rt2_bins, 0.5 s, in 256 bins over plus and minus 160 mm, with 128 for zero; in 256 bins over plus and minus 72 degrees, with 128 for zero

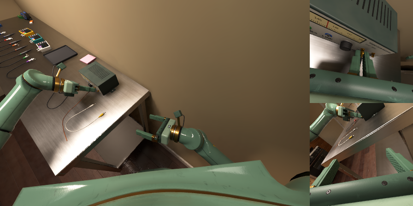R 343 12 873, 46 87 -19, 75 -50 -43, 110. L 559 284 888, 28 -71 -65, -64 -64 43, 8. Head -6 57. Camera 142 -7 1344, 55 -6 -84, -10 -100 0

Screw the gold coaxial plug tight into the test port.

0 128 128 128 128 128 128 0 128 127 128 174 87 118 244 128 128
